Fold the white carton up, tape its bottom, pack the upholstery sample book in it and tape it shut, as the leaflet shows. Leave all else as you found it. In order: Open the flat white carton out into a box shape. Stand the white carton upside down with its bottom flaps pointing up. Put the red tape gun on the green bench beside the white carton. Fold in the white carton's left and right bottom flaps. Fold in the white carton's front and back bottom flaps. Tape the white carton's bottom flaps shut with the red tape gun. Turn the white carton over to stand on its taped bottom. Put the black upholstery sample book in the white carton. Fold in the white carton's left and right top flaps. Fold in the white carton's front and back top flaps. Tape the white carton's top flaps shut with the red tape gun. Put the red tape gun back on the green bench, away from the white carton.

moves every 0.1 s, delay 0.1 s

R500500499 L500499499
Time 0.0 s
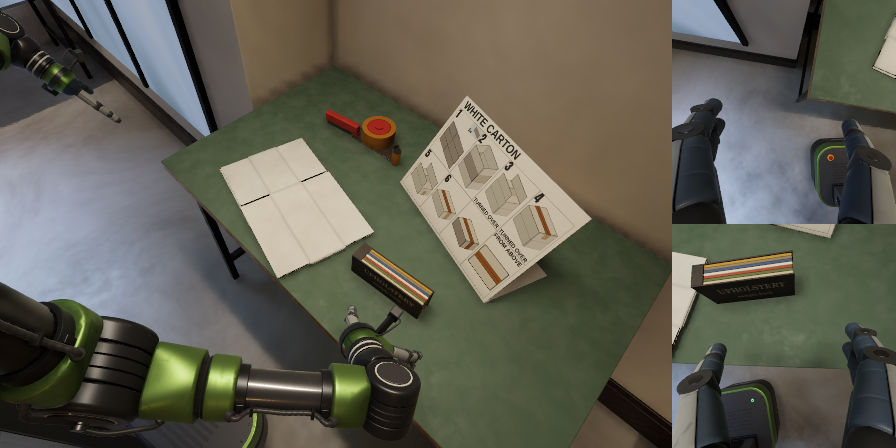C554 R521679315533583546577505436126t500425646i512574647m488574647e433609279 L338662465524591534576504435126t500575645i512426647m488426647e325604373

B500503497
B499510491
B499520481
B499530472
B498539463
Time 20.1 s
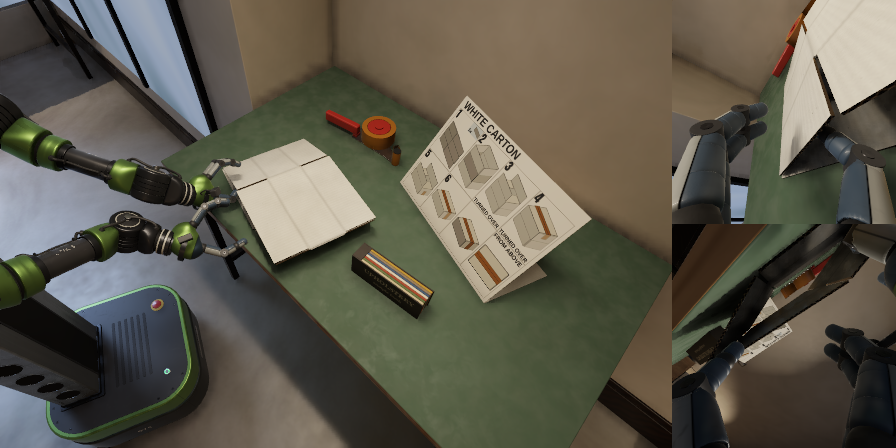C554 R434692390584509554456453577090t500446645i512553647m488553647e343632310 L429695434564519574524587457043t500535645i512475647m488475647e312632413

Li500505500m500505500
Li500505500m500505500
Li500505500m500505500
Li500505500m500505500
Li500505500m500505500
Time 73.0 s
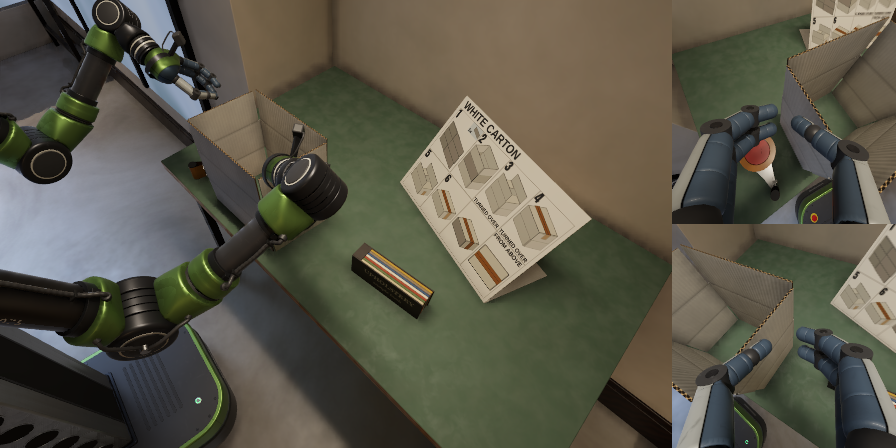C554 R483641388517566573598500478027t500478645i512521646m488522646e421642308 L422641453575565512516500401014t500516644i512485645m488485645e334647402

R500499501t500509497i500492498m500492498 Li500497501
Rt500498502i500499501m500499501 Lm500496501
R499499500t500504499i500497499m500497499
Rt500496502i500503501m500502501 Lt500501500
Ri500501501
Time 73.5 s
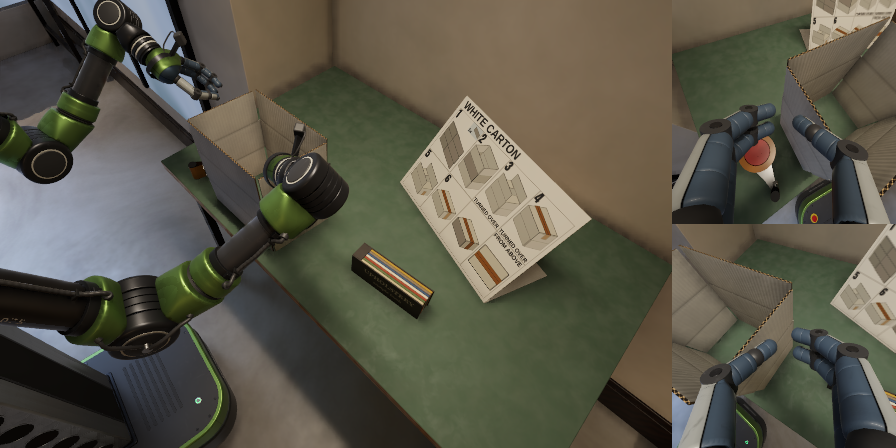C554 R483641389517566573598500478017t500483645i512517646m488517646e422642308 L423641453575565512516500401019t500519645i512482646m488482647e334647402

hold
R499504499 L499504498
R497513500 L499513497
R496522500 L499522496
R495526500 L499527495
R492520504499500500500 L503521491500499501500
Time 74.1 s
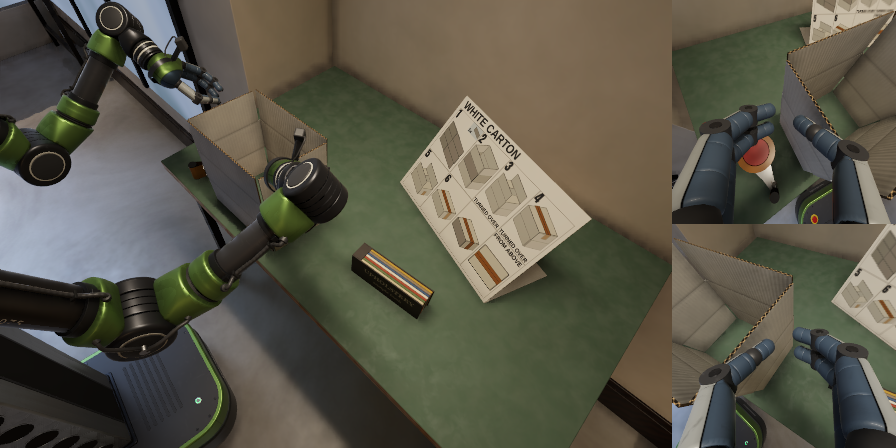C554 R483645389517566573598500478020t500481645i512518647m488518646e420643308 L423645452575565512516500401020t500519645i512482646m488482647e333648400

R485507512497501501500 L510507485499498503500
R481496520494504502500 L518496479499495507500
R478492526491507503500 L523492478498492510500
R479495528488511504500 L526495478497489512500
R480497529486513504500 L527498479496487514500
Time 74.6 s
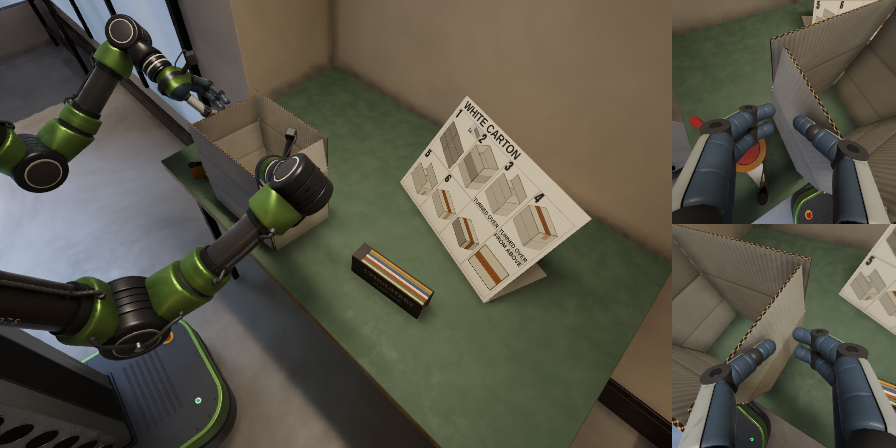C554 R476649395519572567596500473017t500484645i512518647m488518646e416644311 L429649446568572516523500403018t500518645i512482646m488482647e336648397

R480503528486515505500t500496501 L527503479495485515500t500503501
R480511526486516506500t500494502 L524511479495484515500
R483519522486516507500t500493502 L521519481494484514500t500507502
R485524517487517508500t500492502 L517524483493483513500t500508503
R489527513488517508500t500491502 L513526487493483513500t500509503
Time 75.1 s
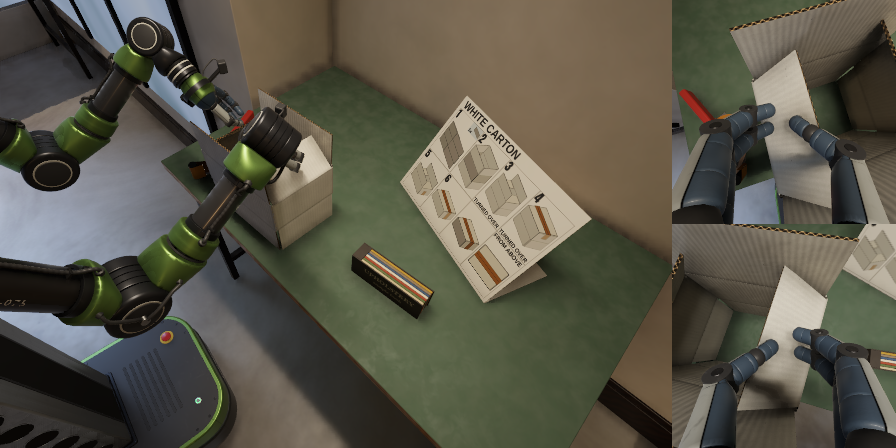C554 R469652405525585547589500454016t500485644i512518647m488518646e414642318 L438652438548585522542500409015t500514644i512482646m488482647e343646397

R492528510488517508500t500492502 L510528491493483513500t500509503
R495528508489516508500t500493502 L507528494493484512500t500508502
R496527506489516507500 L505527496494484511500t500507502
R497528504490513504500t500500501 L503528497497487510500t500502500
R499527501491509500500t500504499m500499501 L501528499500491509500t500497499
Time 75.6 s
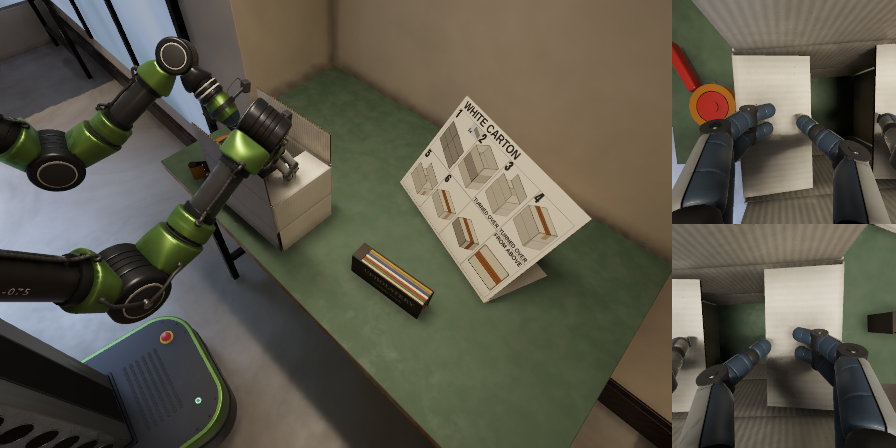C554 R466664410523595523573499432025t500476647i512518647m488519646e413640324 L442664435524595522565502424025t500524647i512482646m488482646e349644396

R500526499492505497500t500505499 L499526500503495508500t500495498
R501523497493502495500 L497523501505498507500t500496499
R501520496494501495500 L496521502506499506500m500496502
R502518495494500495500m500503502 L494519504506500505500m500495502
R503514496496500496500m500504502 L494516504504500504500m500494502
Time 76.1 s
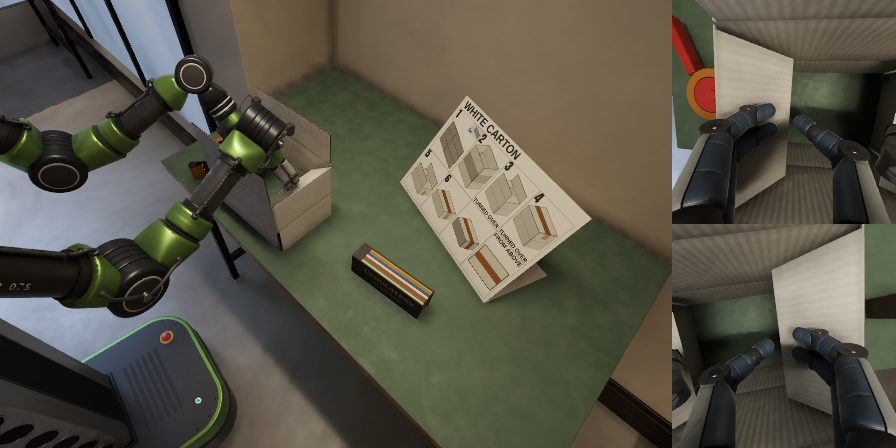C554 R467674409529595510568487428019t500481646i512518647m488515646e411641325 L442674435511595528568513428018t500519645i512482646m488486646e351644394

R502509497m500505502
R501505498499500499500 Lm500493502
Rm500504501 L497503502m500493502
R500491499503499502500m500504500 L498492501498501497500m500492502
R498473500508498506500 L500473500493502492500
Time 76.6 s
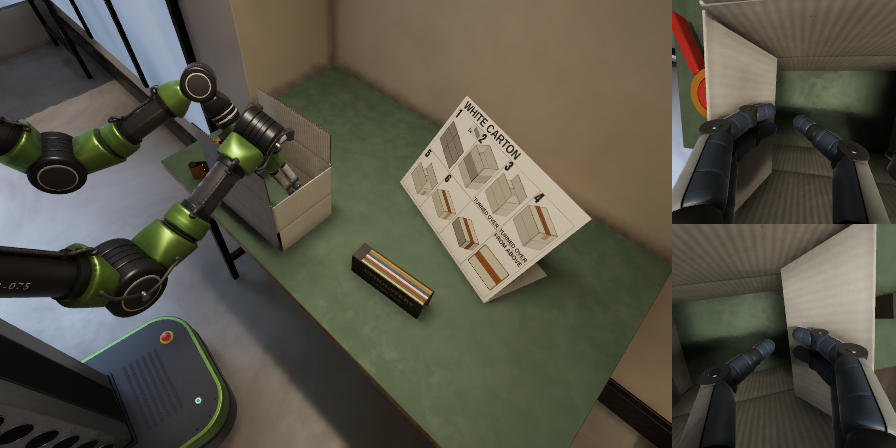C554 R467676409531595507568483428020t500481646i512518647m488517647e411641325 L441676435508595531568517429019t500519645i512482646m488484647e350644394

R499454499512496507500m500505500 L500454499492505488500m500492502
R500442496513492504500m500506501 L497442500495509487500
R501438495512489501500 L495438502499510488500
R501437495509489499500m500501501 L495437502501510490500m500499500
R501437497506492499500m500498500 L496437502501507494500m500504498
